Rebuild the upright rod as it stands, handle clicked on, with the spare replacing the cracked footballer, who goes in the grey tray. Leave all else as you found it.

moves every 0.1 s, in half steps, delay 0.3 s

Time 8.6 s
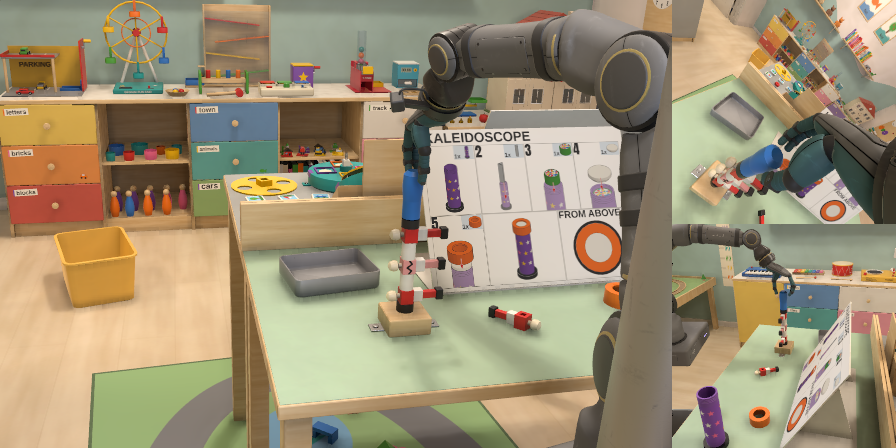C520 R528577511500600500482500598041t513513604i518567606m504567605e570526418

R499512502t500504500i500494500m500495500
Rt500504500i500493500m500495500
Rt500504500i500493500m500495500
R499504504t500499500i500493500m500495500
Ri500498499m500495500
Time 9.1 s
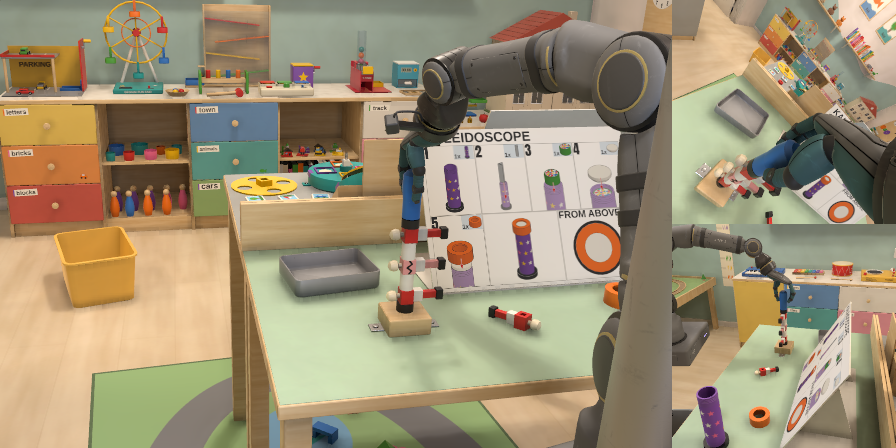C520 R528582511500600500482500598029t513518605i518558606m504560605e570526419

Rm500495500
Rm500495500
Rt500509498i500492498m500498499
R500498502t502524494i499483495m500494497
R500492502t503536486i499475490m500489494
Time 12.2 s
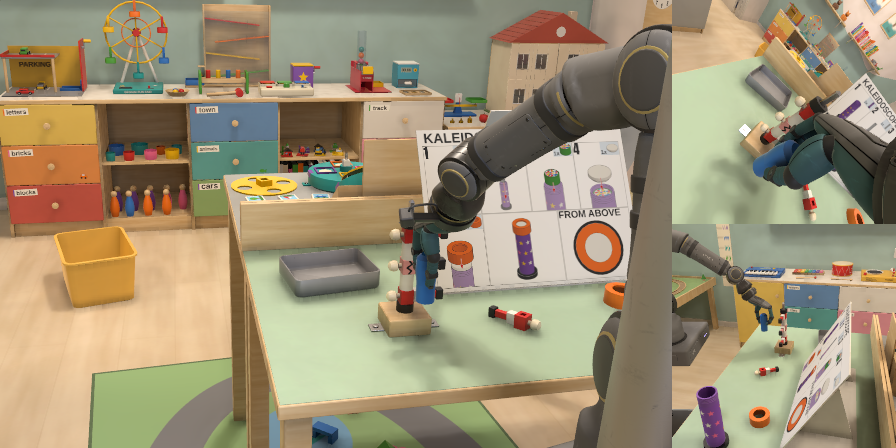C520 R533612490500600500482500598022t513518605i518553606m503553605e570523409

R498538500t503522493m500495498
R499518502
hold
hold
hold
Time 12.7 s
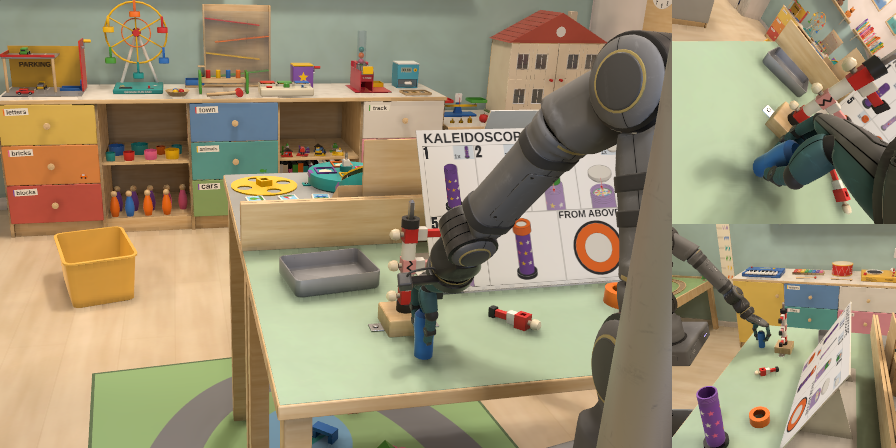C520 R533628487500600500482500598022t513519605i518553606m503553605e569526418

Rt502517496i499488496m501496499
R500500502t500506499i500496499m500499500
Rt500499500i500501500m500501500
Rt500499500i500501500
Rt500499500i500502500m500502500
Rt500498500i500502500m500502500
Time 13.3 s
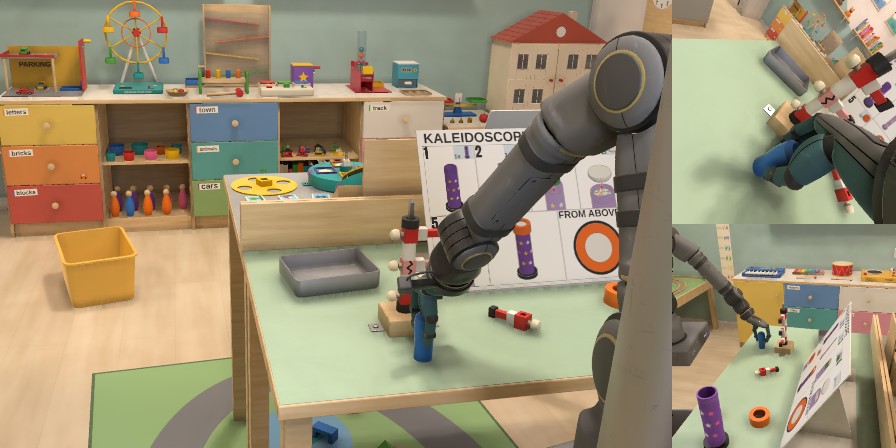C520 R533628487500600500482500598023t513518605i518554606m503553605e569526418

R499496504t500495500i500507500m500507500
R499488504t500492500i500511500m500511500
R499470504t500496500
R499448502t500499500i500505500
R499418504
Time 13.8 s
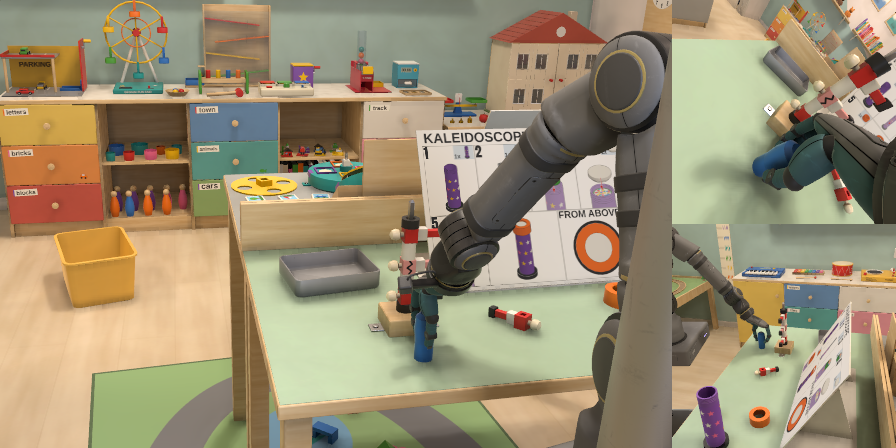C520 R533628487500600500482500598033t513514605i518560606m503558605e569525417

R498398509t500502500
R494384516
R490380525t500503500i500498500m501499500
R486378534t500505499i500496499m501498499
R484378543t500502500i500498500m500499500
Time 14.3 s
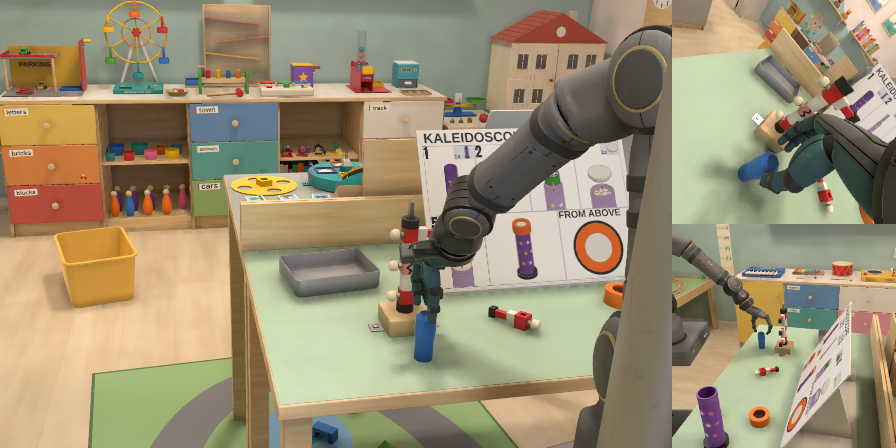C520 R533613488500600501483499599042t513512605i518567606m503566605e570523406

R483386558
R483398572t500499500i500501500
R484426586
R483456591
R488500575
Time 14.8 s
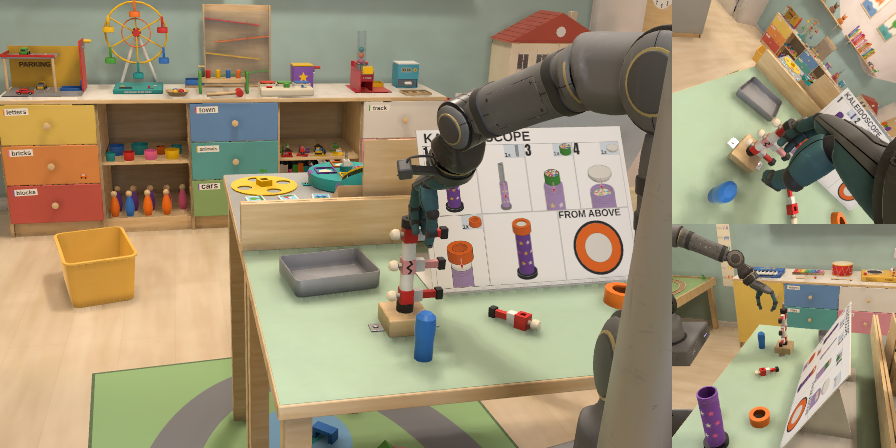C520 R530587496500600500482500598037t513515605i518565606m503565605e570523405

R492536551
R496562526
R499572511t500502500i500497500m500497500
R499560504t500505500i500495500m500495500
R499540502i500495500m500495500
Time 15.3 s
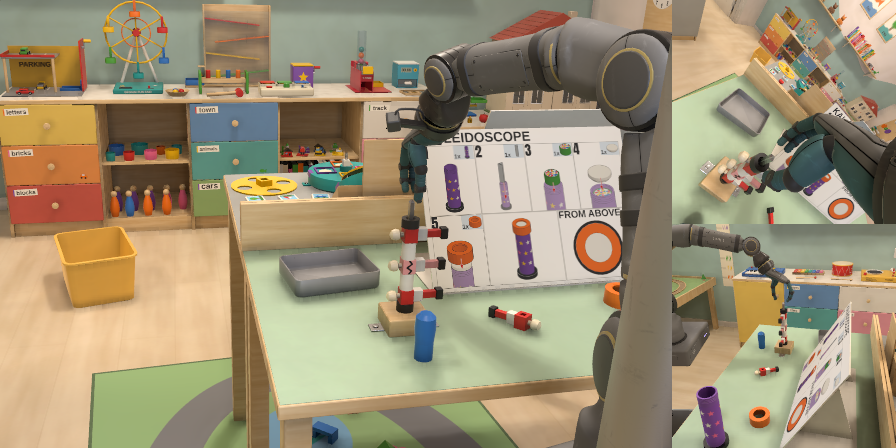C520 R528583511500600500482500598038t513514604i518565605m503565605e570526419

R499522502t500504500i500495500m500495500
Rt500504500i500494500m500495500
Ri500494500m500495500
Rt500504500i500494500m500495500
Rt500499500i500499500m500494500
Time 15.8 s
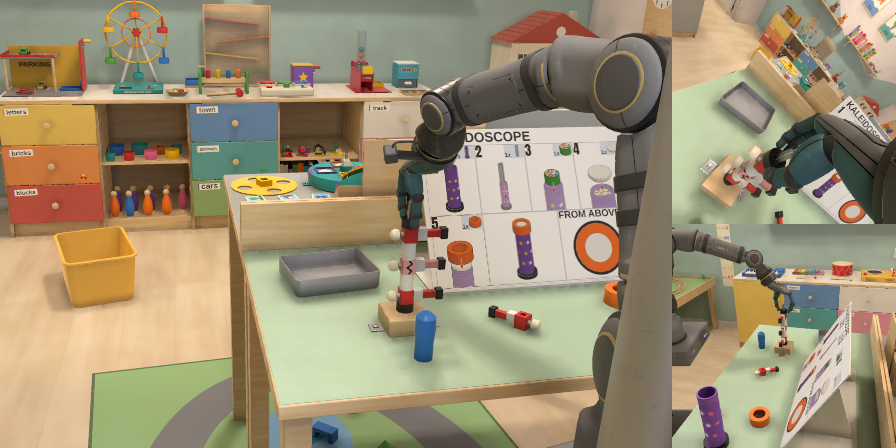C520 R528592511500600500482500598027t513519604i518559605m503559605e570527421

Rt500503499i500497499m500499499
Rt500509498i499494498m500499499
Rt500512497
R499492502m500498499
R499470502i500493498m501496499
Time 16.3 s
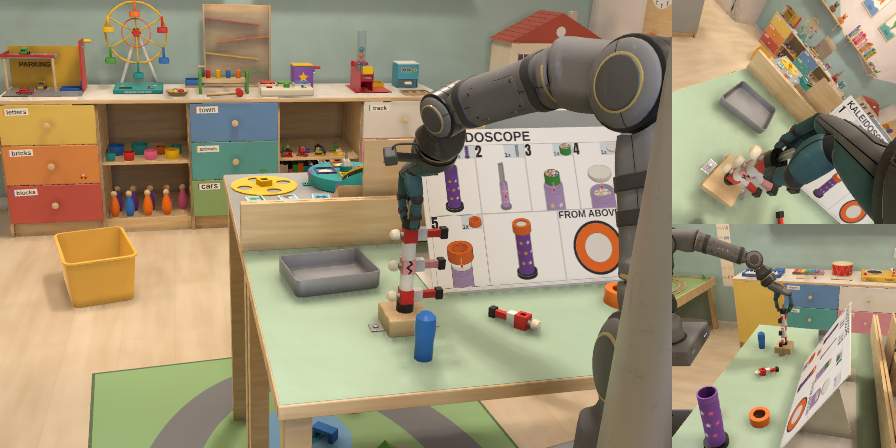C520 R528592511500600500482500598023t513519604i518555606m503555606e570527421

R499444502t501510498
R499422502i500492498
R491426498m500496498
R479454491t502511498
R462496479
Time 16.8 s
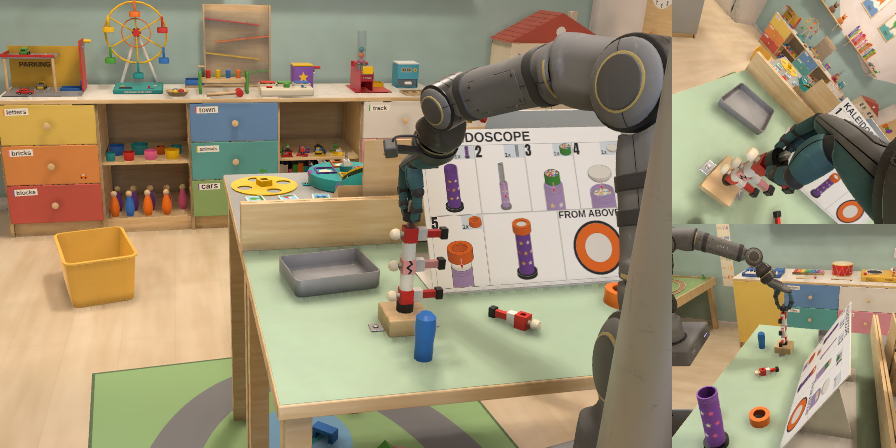C520 R528586511500600500482500598021t512521604i518555605m504555606e570526419

R446538466
R439572462t501512497
R439598462t501513497i499492498
R445616468m500496499
R452624473
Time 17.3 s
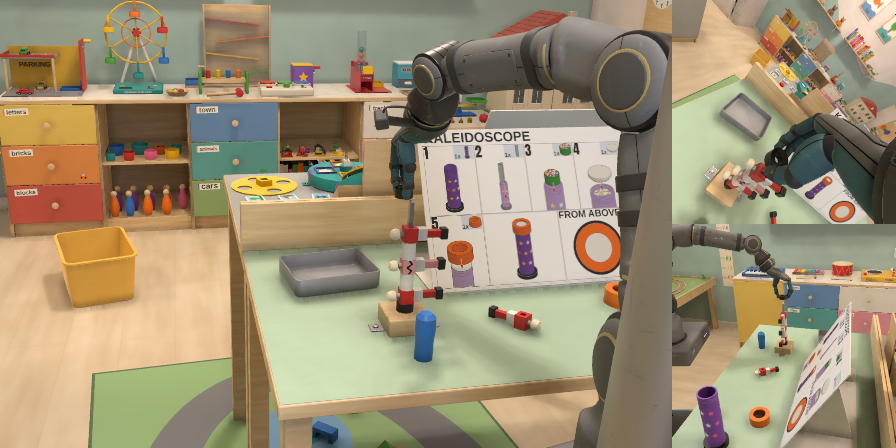C520 R521582507500600500482500598021t513521604i518554605m503555605e569525417

R459628477i499491497
R464628478
R466630480t502513497
R467630482e460526537
R472622486e459530535
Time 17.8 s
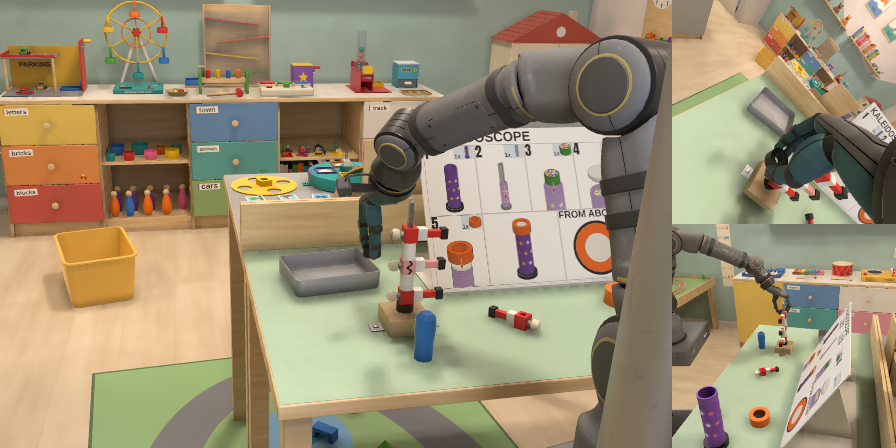C520 R511606500500600500482500598021t513521604i518554606m503555605e563528423

R482604492
R493580496
R498552500
R499528502
R499512504
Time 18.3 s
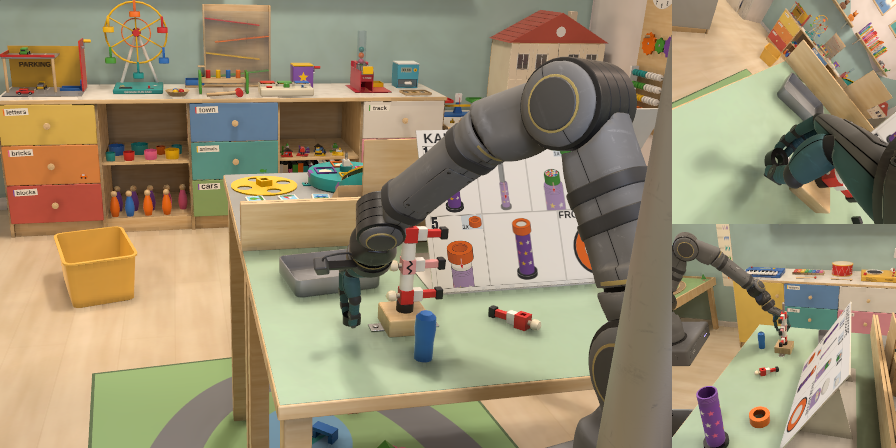C520 R505631497500600500482500598021t513521604i518554605m503555605e555535431

Rt500514496
hold
hold
Rt501508498i500495498m500498499
R499502502t501501500i500499500m500499500
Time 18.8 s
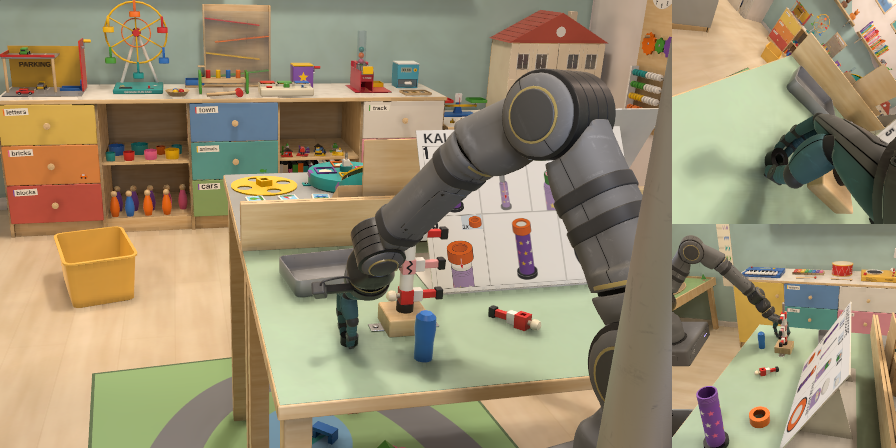C520 R505635496500600500482500598021t513521604i518554605m503555605e553536432

Rt501499500i500501500m500501500
R499500502t500498500i500502500m500502500
R500498502t500498500i500502500m500503500
R500492502t500498500i500503500m500503500
R502470501t500494500i500508500m500508500
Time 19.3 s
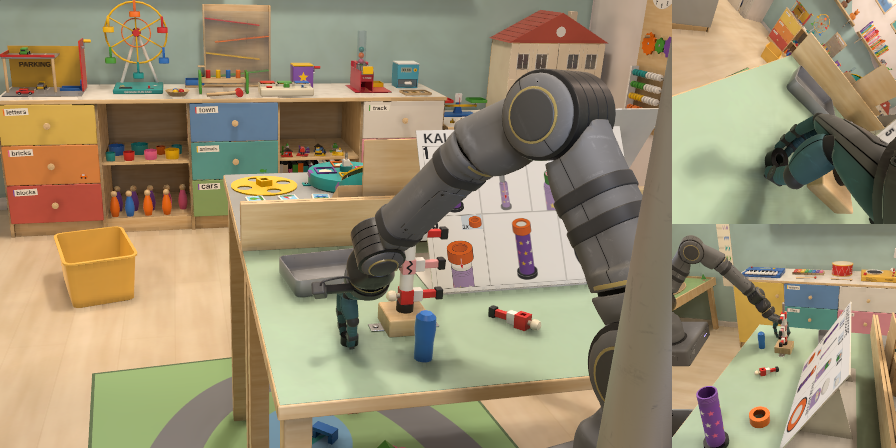C520 R505635496500600500482500598024t513519604i518556605m503556605e553536432

R507446502t500496500
R530422497498500507500
R554408493497500513500t500502500i500499500m501499500
R578400489497500519500
R588400490497500521500t500503500i500497500m500497500
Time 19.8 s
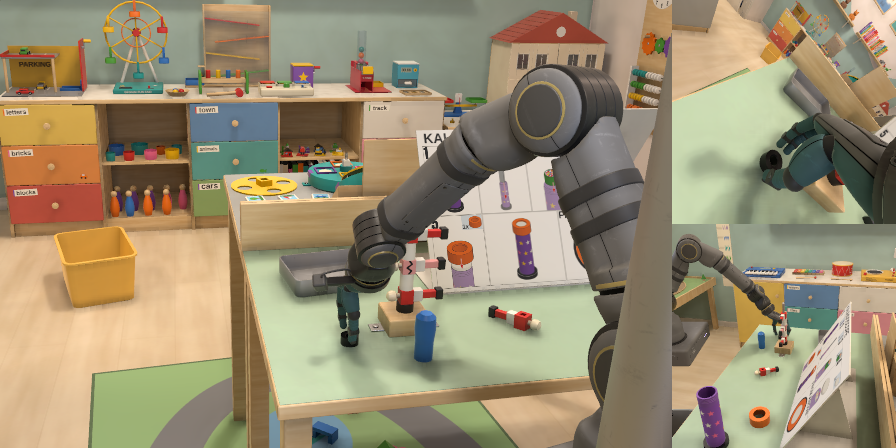C520 R506629496500600500482500598037t513514604i518564605m503564605e557533428

R590402498495500522500t500504500m500499500
R588404507495500520500t500501500m500499500
R582406525495500520500
R577408545495498522500
R563420571496498524500
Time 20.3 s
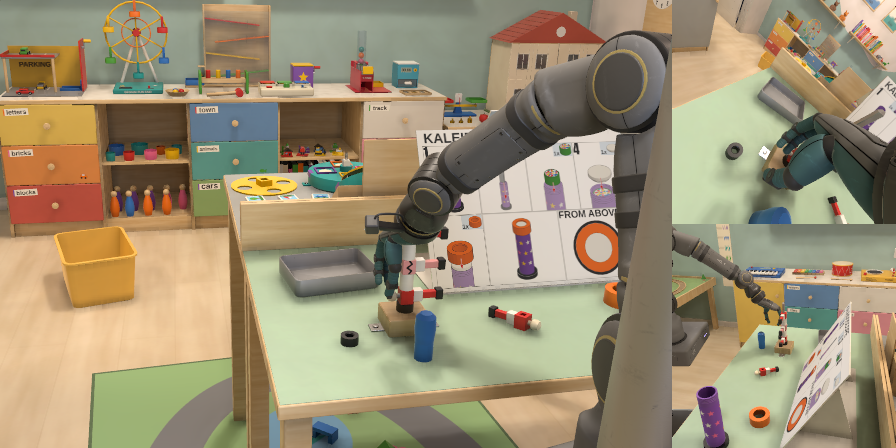C520 R522608494486599498483500599031t513518604i518561605m503562605e571524411

R546436594498498523500
R520470588497500519500
R495500569497500513500
R468528537500500508500
R452544514501500504500t500501500i500498500m500498500
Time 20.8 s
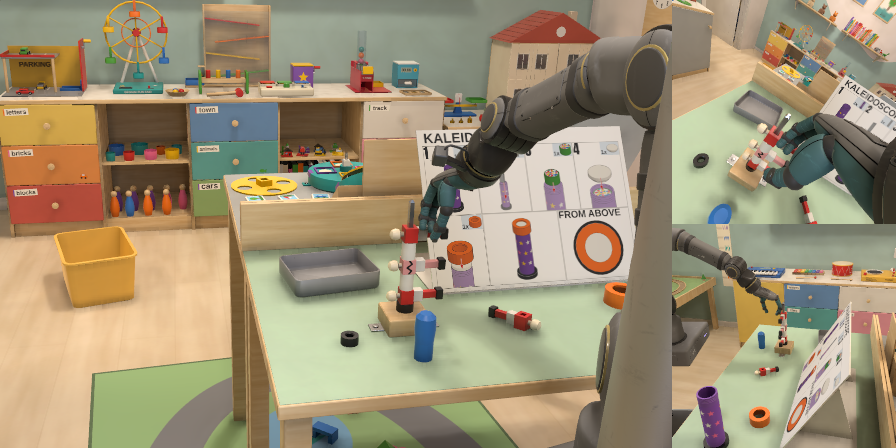C520 R536591506471596495482500598031t513518604i518561605m504561605e575524414

R455542501t500504500i500495500m500495500
R467532500i500495500m500495500
Rt500504500i500495500m500495500
R490510502t500504500i500495500m500495500
Rt500504500i500495500m500495500
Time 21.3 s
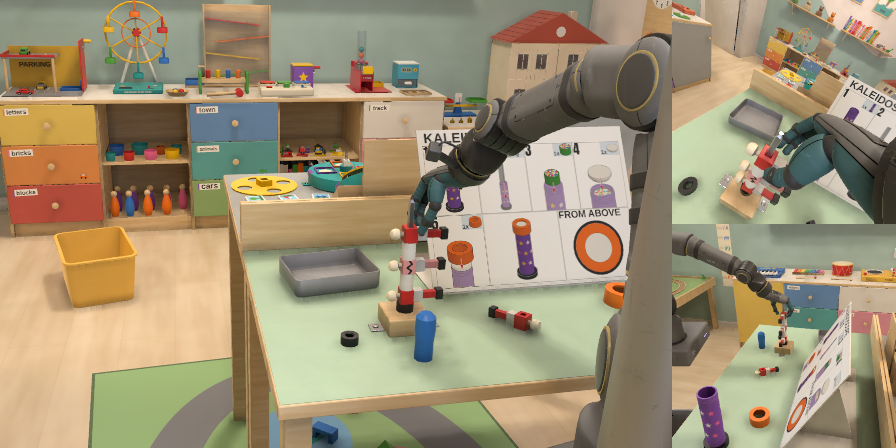C520 R530596511466594494482500598026t513519604i518558605m504558605e575527421

Rt500502500i500494500m500495500
Rt500504499i500497499m500499499
Rt501511497i500494497m500497498
Rt501517495i499491496m500496497
Rm500495498
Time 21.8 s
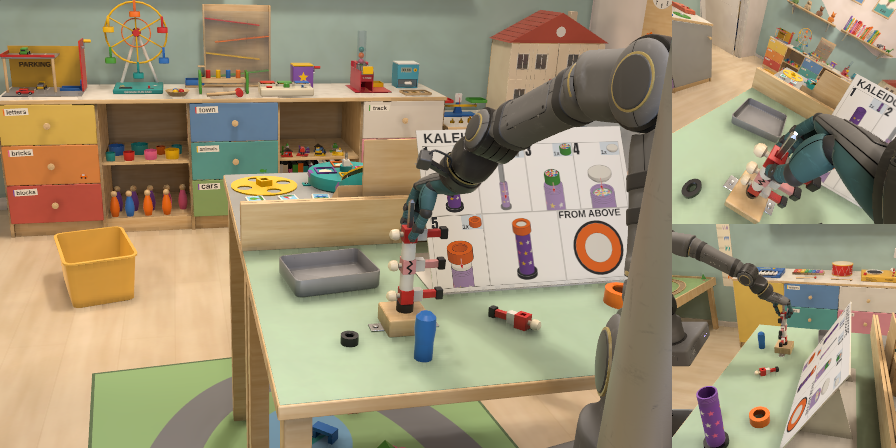C520 R528597511466594494482500598018t513522605i518552606m504553606e575527422

Rt501516495i499490497m500494498
R499500502
R499482502i500489497
R499458504
R499424504
R499400504
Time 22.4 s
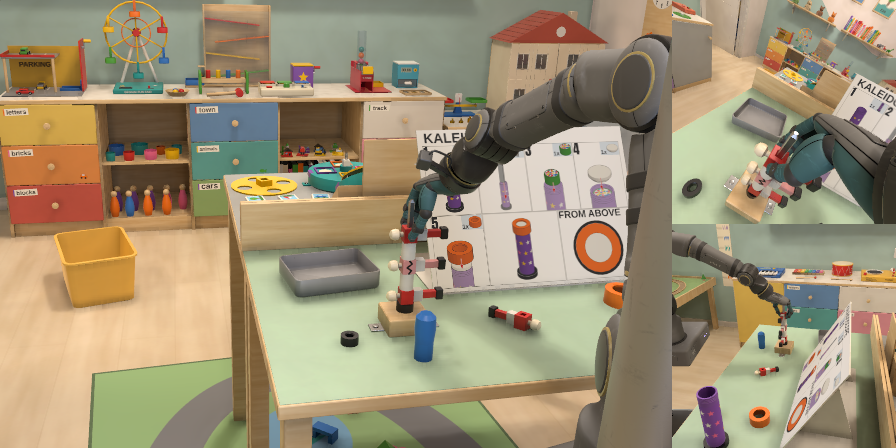C520 R528597511466594494482500598016t513524604i517552605m503553605e575527421

R493402506
R486424510
R465468517
R445508526499500502500
R423548531
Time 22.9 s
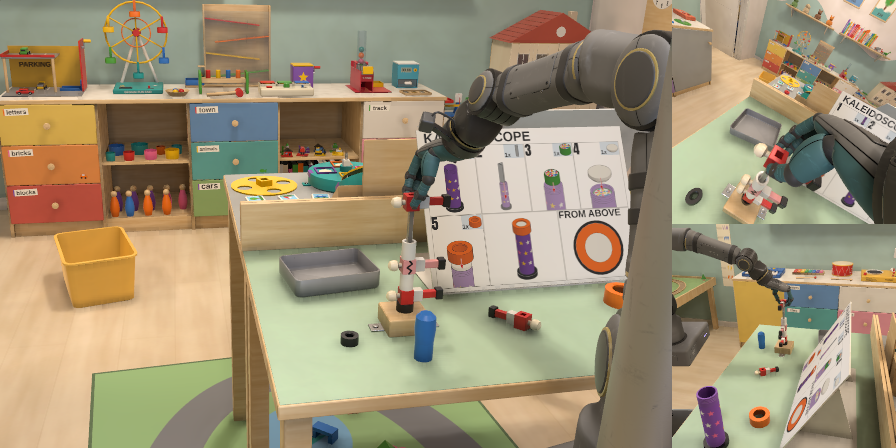C520 R528580512466594494482500598016t513524604i518552605m503553605e574525417

R413574530499500504500e486522551
R408594521e481524548
R412604510499500504500
R416610500
R420614495499500504500
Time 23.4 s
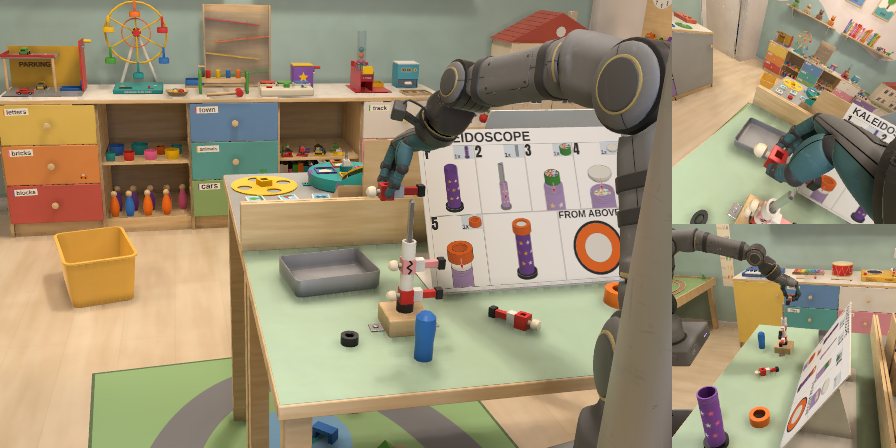C520 R515585516465594493482500598016t513524604i518552605m503553605e571530428

R424616492
R427618487501500504500
R431620486501500504500
R437620487501500504500
R452610491
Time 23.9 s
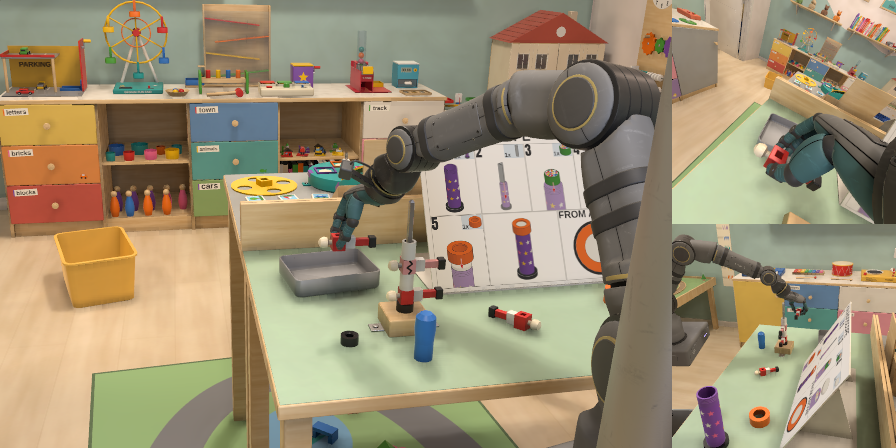C520 R498608516463593493482501598016t513524604i518552605m503553605e561537437

R472594497
R490568500
R497542503
R499522502
hold
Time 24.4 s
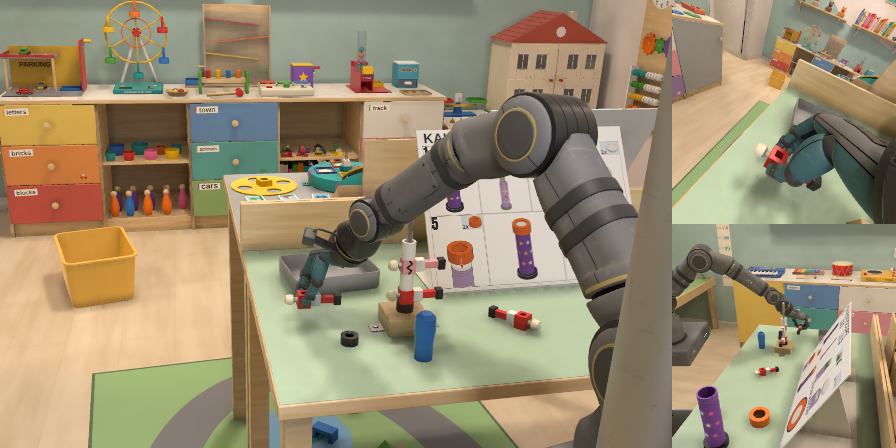C520 R487631513461592493482500598016t513524604i518552605m503553605e551546442

hold
hold
R500504502t501510498i499493498m500497499
R500506502t500502500i500499500m500499500
Rt500499500i500501500m500501500
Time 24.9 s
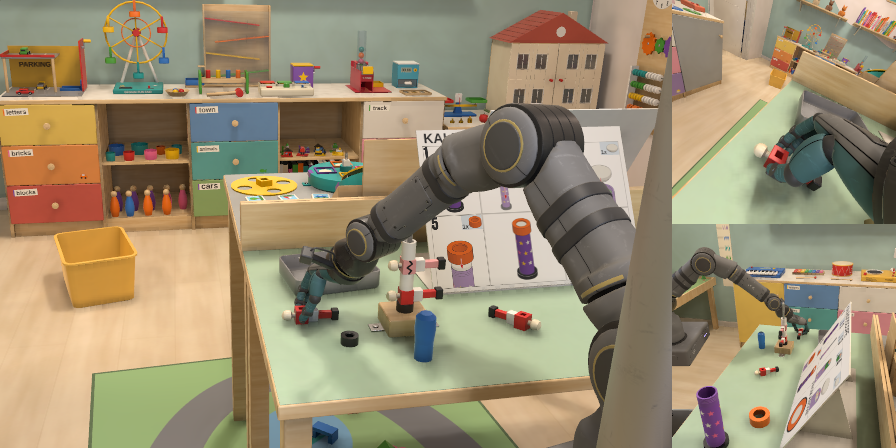C520 R487634513461592493482500598016t513524604i518552605m503553605e550547442

Rt500499500i500502500m500502500
R499502504t500498500i500502500m500502500
R499494504t500498500i500502500m500503500
R499472504t500494500i500507500m500507500
R503444505t500496500
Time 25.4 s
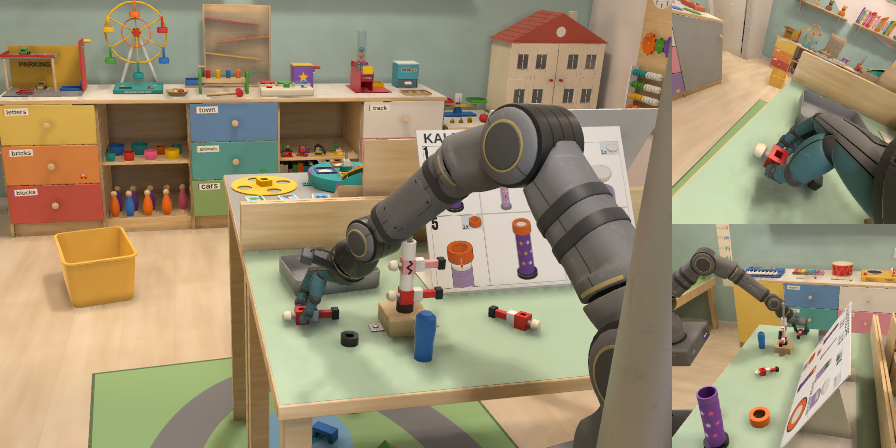C520 R487635513461592493482500598020t513522605i518554606m503554605e550547442

R515416517t500498500m500504500
R529398532m500501500
R549392548500500498500
R565394554499500496500
R580400556
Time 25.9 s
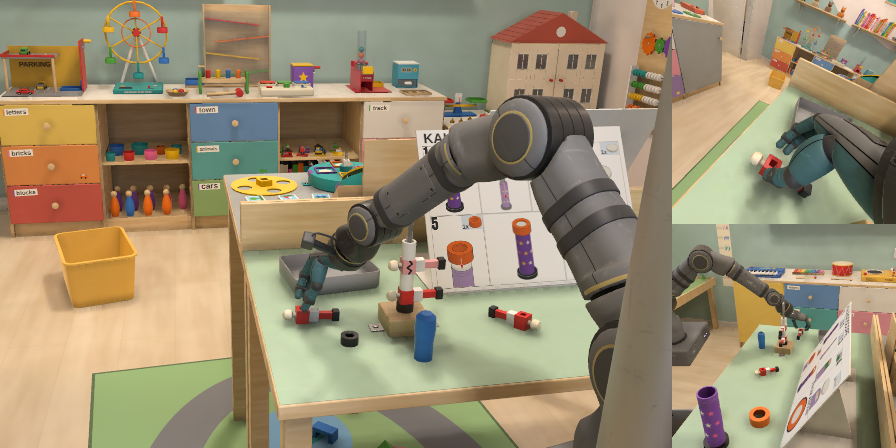C520 R488624514461592493482500598031t513517605i518561606m503561605e555542440

R593410551499500496500
R608422543
R617434531501500498500
R626452508501500498500
R626468485501500496500
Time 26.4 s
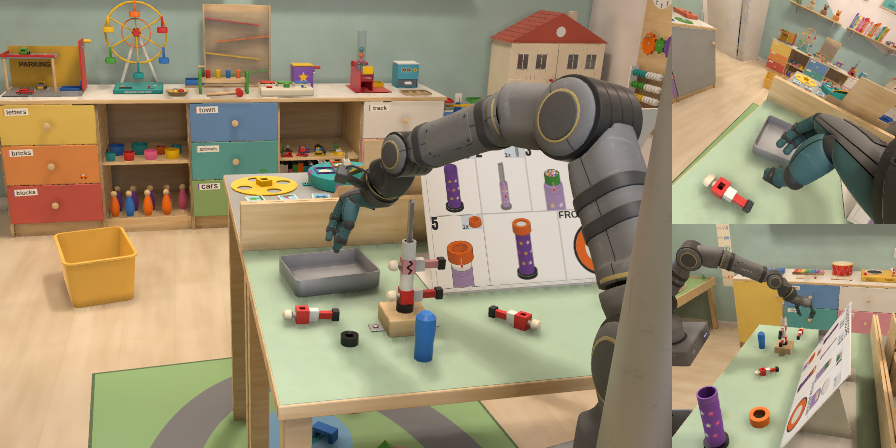C520 R504603525463593493483500598031t513518605i518561606m503561605e567538439

R618486454
R599500432499500496500
R561518429
R522532441
R482548461
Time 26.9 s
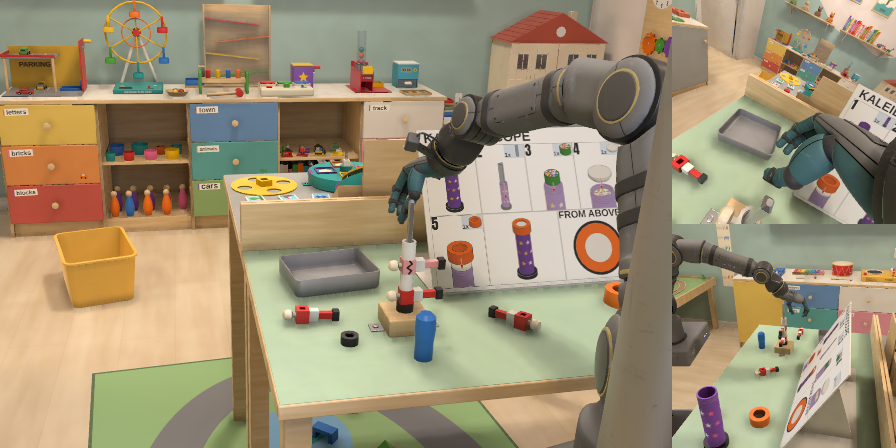C520 R529594522465594494483499599031t513518605i518561606m503561605e579531429

R459554477t500504500i500495500m500497500
R456544490t500506500i500493500m500495500
R470528497i500493500m500495500
R486514501t500505500i500493500m500495500
R492508502t500504500i500493500m500495500
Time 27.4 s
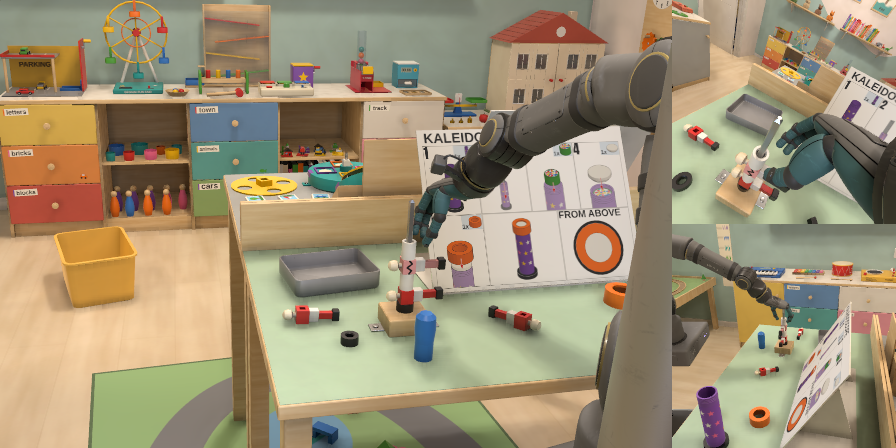C520 R531601512466594494483500598027t513519605i518559606m503560605e579528424

Rt500499500i500498499m500495500
Rm500495500
Rm500495500
Rm500495500
Rt500503500m500499500
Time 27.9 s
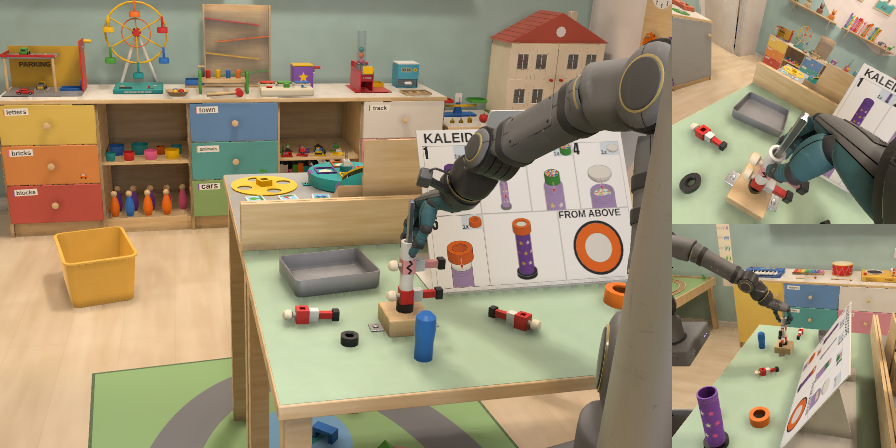C520 R529604511466594494483500599017t512522605i518554606m503552605e578529425

Rt501507499i499496499m500499499
R497490503t501511497i499493498m500498498
R497466505t501509497i499494498
R497436505t501508498
R499406504
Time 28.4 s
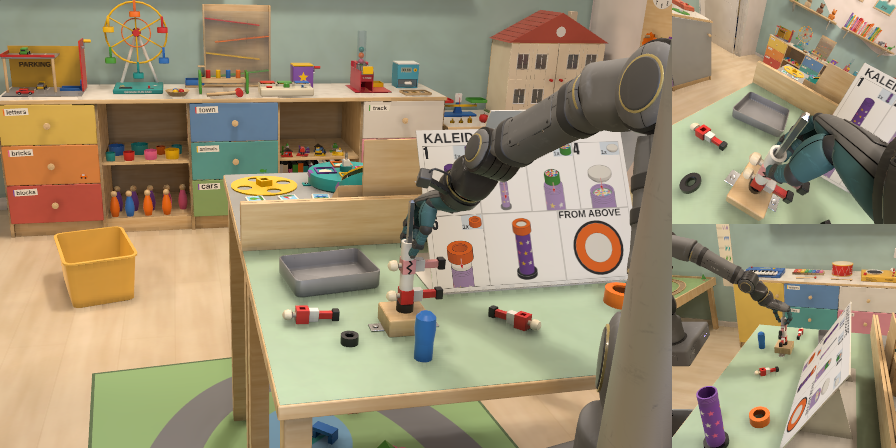C520 R529604511466594494483500598015t512523605i518553605m503550606e578528425

R499390502i500494498m501497499
R497384503
R490404500
R479438497500498500500t500508498
R459480492t500509498
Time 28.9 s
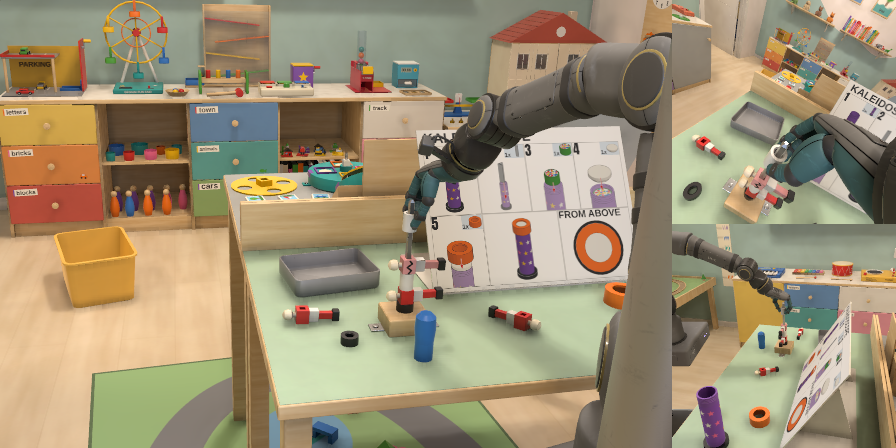C520 R529587511466594494483500599015t513524604i517553605m503549605e576526418

R436520485i500494499
R419554479
R410578477
R412594477i499493498
R416602476t501509498
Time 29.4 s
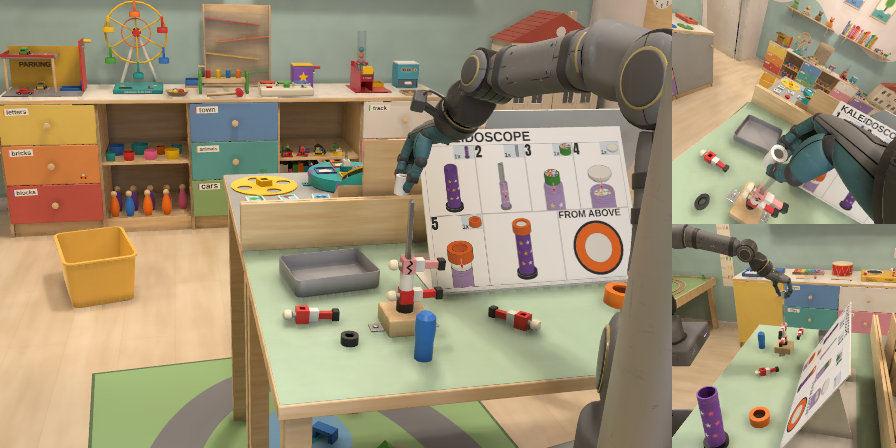C520 R521579509466594494482500598014t512524604i518553605m504549605e574525417

R418608475500500500500
R420612477t501510498
R422612478t501510497
R426612477t501511497i500492497
R428612477
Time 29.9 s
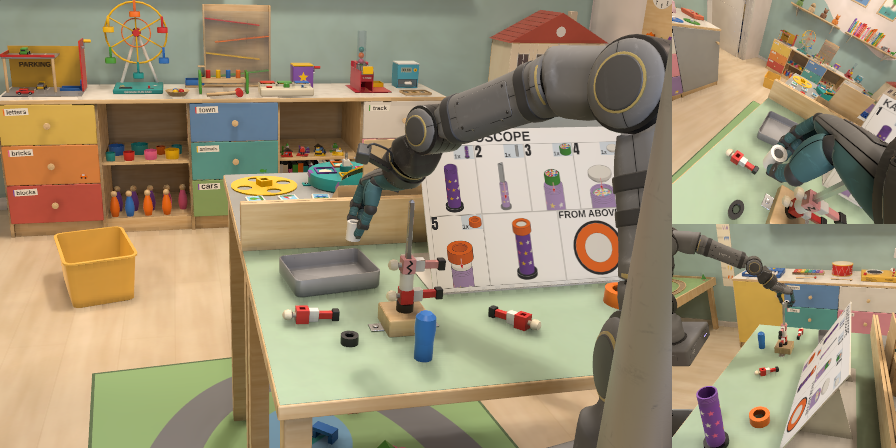C520 R504599504466594494482500598014t512524605i518553605m504549605e567528424

R433614478
R445606485
R467592492
R485568499
R496546501
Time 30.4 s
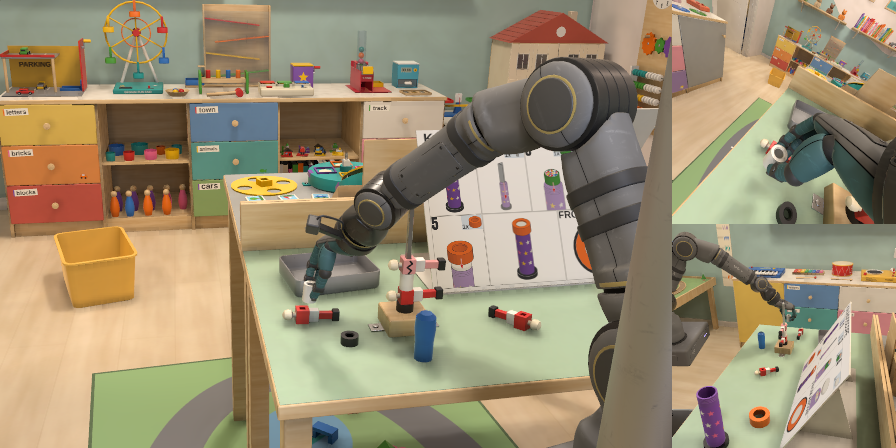C520 R488622498466594493482500598014t512524604i518553605m504549605e550536429

R499526502
hold
hold
hold
R501502504t501505499i500496499m500498499
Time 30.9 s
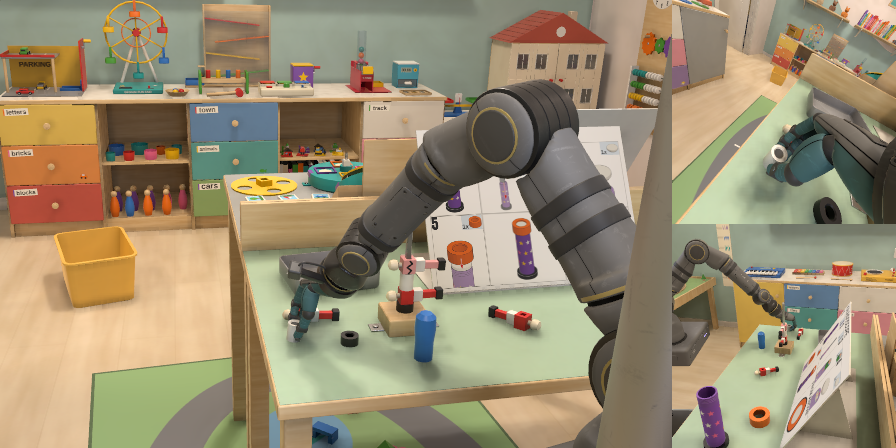C520 R485634497466594494482500598014t512524604i518553605m504549605e543540429

Rt499500500i500499500m500500501
Rt500499500i500501500m500501500
Rt500499500i500502500m500502500
R499498504t500498500i500502500m500503500
R501492504t500497500i500503500m500504500
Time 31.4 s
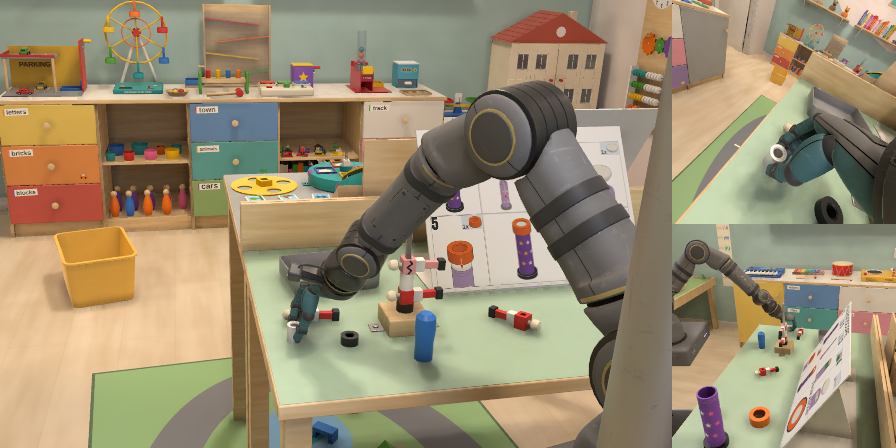C520 R485634497466594494482500598016t512523605i519553605m504549606e543540429

R501470504t500493500i500507500m500511500
R505450503t500496500i499506500
R522438499
R547438497t501500500i499500500m500502500
R581444492i500500499
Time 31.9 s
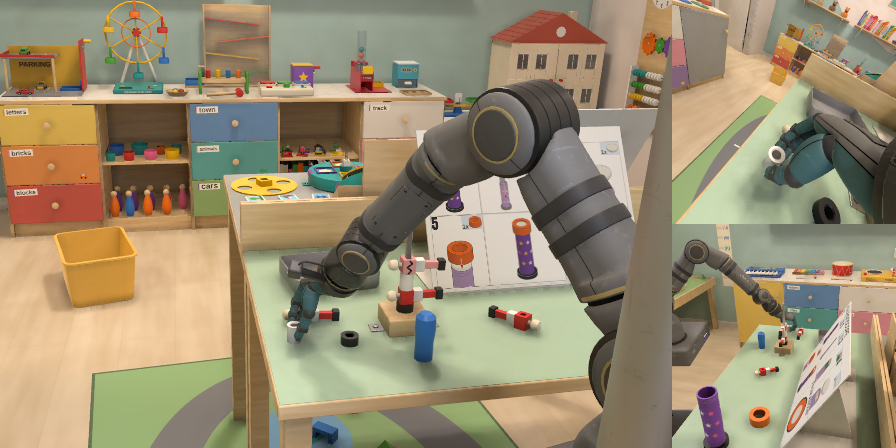C520 R486631497466594494482500598027t512518605i519559605m504557605e546538429

R605450490i500499500
R615456490
R615460492i500500501
R610462495
R606462503
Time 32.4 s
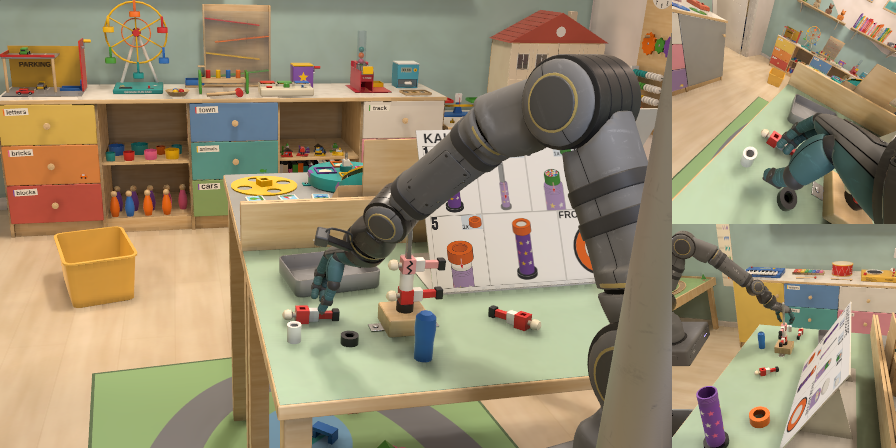C520 R499618496466594494482500598031t513517605i518561605m504561605e563529424

R604462511e566484449
R606460529e556490459
R601458551
R581460579
R554470594
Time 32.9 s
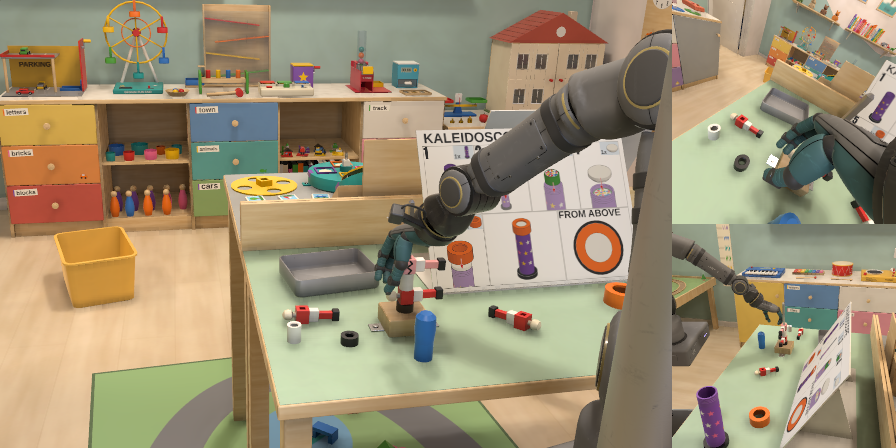C520 R523609495466594494483500598031t513517605i518561606m504561605e579525416

R519492586
R489516563
R463538532
R451548510t500504500i500494500m500496500
R459540500t500506500i500493500m500495500
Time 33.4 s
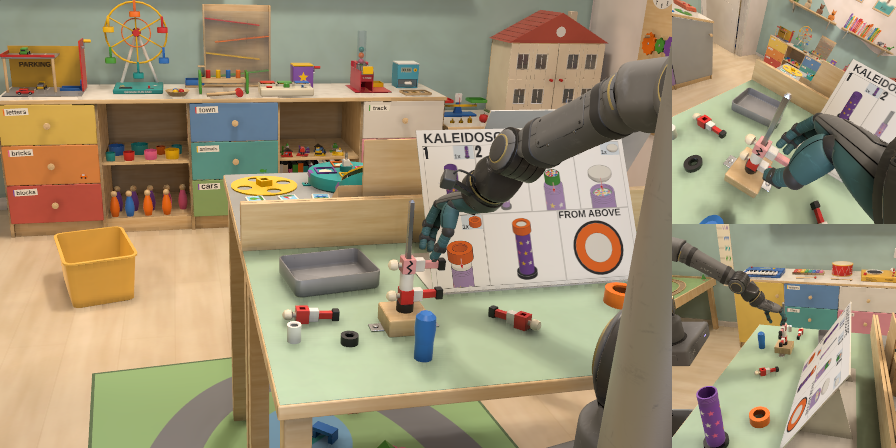C520 R536603510466594493482500598031t513517605i518561606m504561605e586529424

R473526499i500492500m500495500
R486514501t500505500i500492500m500495500
Rt500505500i500492499m500495500
Rt500499500i500498499m500495500
Rt500503499i500495498m500499499
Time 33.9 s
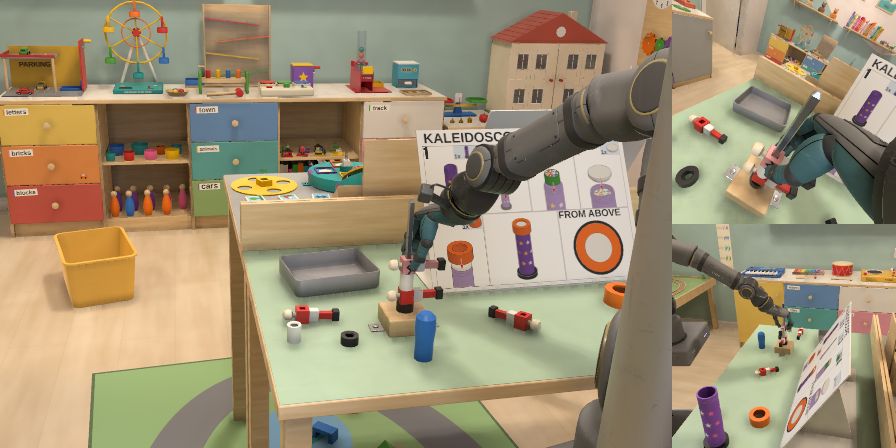C520 R529610511466594494482500598020t513522605i518554606m504556605e582531429

Rt501510497i500491497m500498498
Rt501516495i499487496m500497498
Rt502518494i499485495m500495498
hold
R497488503t502517495
